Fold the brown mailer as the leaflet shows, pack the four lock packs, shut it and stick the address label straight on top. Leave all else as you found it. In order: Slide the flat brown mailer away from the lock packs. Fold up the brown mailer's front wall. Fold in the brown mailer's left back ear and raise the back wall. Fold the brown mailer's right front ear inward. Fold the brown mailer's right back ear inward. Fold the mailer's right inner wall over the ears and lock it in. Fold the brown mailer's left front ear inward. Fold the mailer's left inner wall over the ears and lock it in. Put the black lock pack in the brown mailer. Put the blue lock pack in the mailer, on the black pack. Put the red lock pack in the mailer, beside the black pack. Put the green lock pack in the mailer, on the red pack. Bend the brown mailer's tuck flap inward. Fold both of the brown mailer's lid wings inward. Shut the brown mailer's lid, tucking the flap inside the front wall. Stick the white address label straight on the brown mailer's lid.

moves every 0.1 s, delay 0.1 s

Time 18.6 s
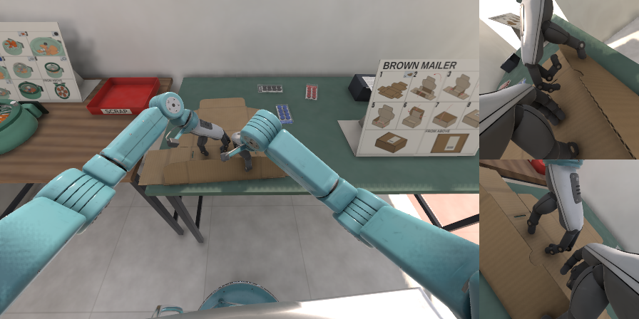C552 R503621342504599487471513595046t511503618i515585616m506544574e566593288 L480624354500600501403500475041t516483624i521427625m504427625e428579287

R502503493494501499500t503506499e505495504
R502503492494500499500t503505498e504496503
R502504492495500499500t503504498e504497503
R503504491495501498500e504497503
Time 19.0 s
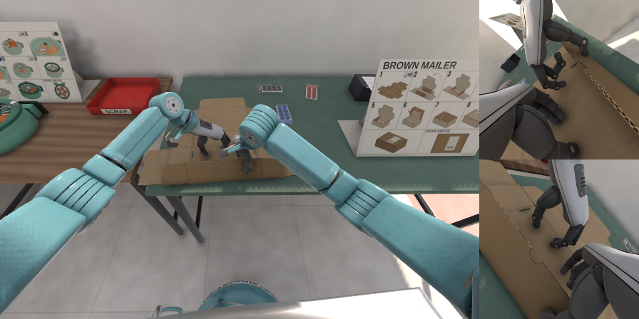C552 R504621339506598480471521594041t513508617i515585616m506544574e568592289 L480624354500600501403500475041t516483624i521427625m504427625e428579287

R503503492495501498500
R502503492494501499500t501502499
R502503492494501499500
R502502492495500499500 L497517498
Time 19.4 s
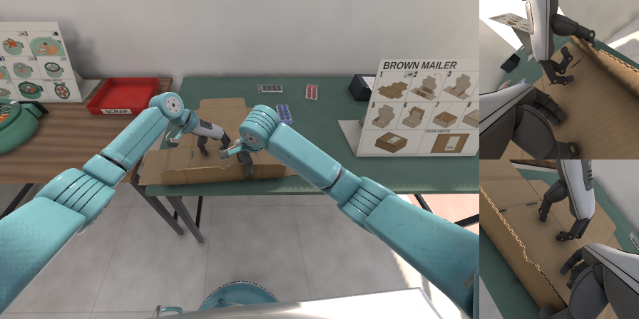C552 R505621334508596473473528592038t516511615i515585616m506544574e569591290 L480624354500600501403500475041t516483624i521427625m504427625e428579287

R501502496497500499500t500499500 L497500498501497499500
L494481498503493498500
L483469504505491497500i500501500
Rt499499500 L469471510506492497500t499503501i500498501m500498501
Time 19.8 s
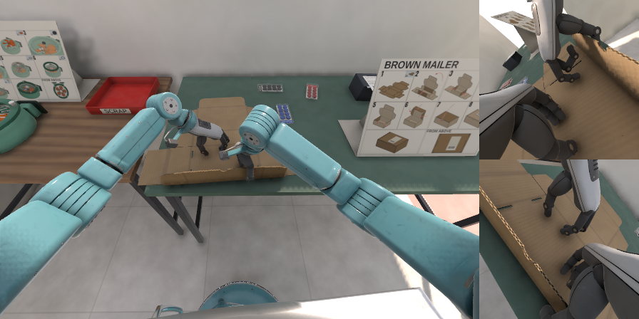C553 R506621330509595469473532591039t516510615i515585616m506544574e569591289 L478619353501600503405502470036t516478624i521427625m504427625e422580284

L461486515505492497500
Rt499499501 L473497511503495498500t499503500m500499500
L489501504
hold
